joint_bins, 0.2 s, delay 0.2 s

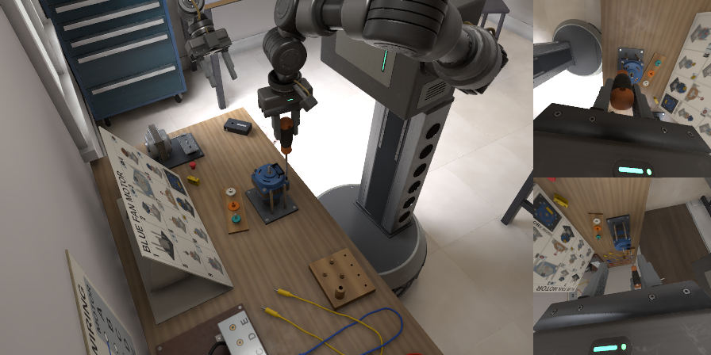R joints 116 58 -110 123 -41 28 -101, 448 -190 278, 0 69 -73, -100 0 0, 51. L joints 127 12 -109 117 -64 28 93, 427 81 273, 0 0 -100, 98 -22 0, 32. Torso joints 701. Base. Camera 819 681 895, -33 -59 -74, -85 53 -5

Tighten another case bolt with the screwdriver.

128 128 128 128 128 128 128 119 128 128 126 129 130 127 90 0 128 128 128 128
